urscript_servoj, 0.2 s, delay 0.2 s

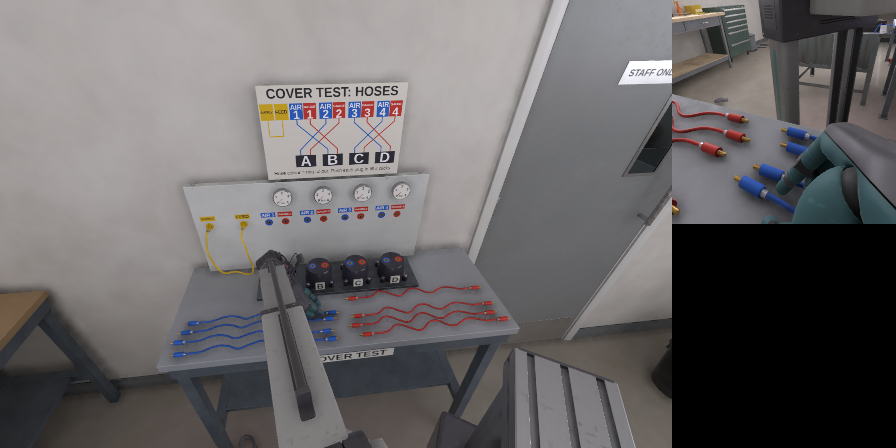R joints 46 75 197 -32 -113 -164, 332 -487 874, -45 -46 -77, -65 75 -7, 8, tips 15 29 122, 15 66 123, 6 36 87, -9 31 78, -19 32 71. Torso joints 699. Base. Head -64 35. Camera -9 90 1696, 35 -74 -58, -90 -43 0
servoj([0.8033, 1.3121, 0.197, -0.5531, -1.9799, -2.8688])
rq_move(234)
set_thumb([0.015, 0.029, 0.122])
set_index([0.015, 0.066, 0.123])
set_middle([0.006, 0.036, 0.087])
set_ring([-0.009, 0.031, 0.078])
set_little([-0.019, 0.032, 0.071])
set_torso([0.699])
set_base([0.000, 0.000, 0.0000])
set_head([-1.1230, 0.6149])

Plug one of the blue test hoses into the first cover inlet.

servoj([0.8108, 1.3041, 0.216, -0.5571, -1.9770, -2.8712])
rq_move(233)
set_thumb([0.015, 0.028, 0.122])
set_middle([0.006, 0.037, 0.087])
set_little([-0.018, 0.032, 0.071])
set_base([0.000, 0.000, -0.0003])
